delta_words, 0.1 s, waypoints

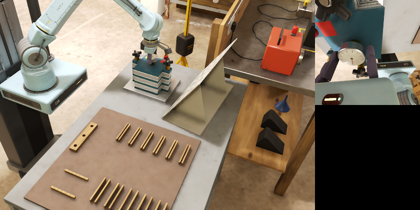R -3 784 1187, 0 100 0, -32 0 -95, 62. Base. Camera 962, 3 66 75, 100 -4 0

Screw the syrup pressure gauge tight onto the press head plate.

R right 16 ccw 27 B500500500
